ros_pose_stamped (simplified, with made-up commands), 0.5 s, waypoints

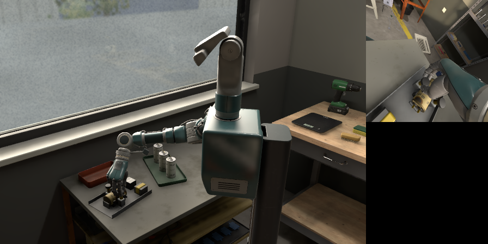R 499 -293 896, 0 -1 -100, 14 99 -1, 20, tips 15 30 124, 23 64 125, 6 65 125, -10 42 57, -22 41 51. Base. Camera 31 972 1800, 14 -91 -39, -99 -16 1
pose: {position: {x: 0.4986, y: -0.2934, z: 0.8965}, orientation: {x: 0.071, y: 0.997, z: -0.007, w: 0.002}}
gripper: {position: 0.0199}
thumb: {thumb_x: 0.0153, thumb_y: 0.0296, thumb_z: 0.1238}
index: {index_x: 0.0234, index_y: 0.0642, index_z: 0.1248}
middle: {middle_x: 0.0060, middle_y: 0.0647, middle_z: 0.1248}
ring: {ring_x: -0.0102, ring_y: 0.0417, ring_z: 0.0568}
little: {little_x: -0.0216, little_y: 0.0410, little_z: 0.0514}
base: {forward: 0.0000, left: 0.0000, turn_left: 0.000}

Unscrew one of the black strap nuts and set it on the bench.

pose: {position: {x: 0.5006, y: -0.2930, z: 0.8965}, orientation: {x: -0.318, y: 0.948, z: -0.003, w: -0.003}}
gripper: {position: 0.0057}
thumb: {thumb_x: 0.0154, thumb_y: 0.0413, thumb_z: 0.1210}
index: {index_x: 0.0225, index_y: 0.0583, index_z: 0.1231}
middle: {middle_x: 0.0059, middle_y: 0.0584, middle_z: 0.1228}
ring: {ring_x: -0.0101, ring_y: 0.0427, ring_z: 0.0558}
little: {little_x: -0.0215, little_y: 0.0419, little_z: 0.0505}
base: {forward: -0.0001, left: -0.0003, turn_left: 0.000}
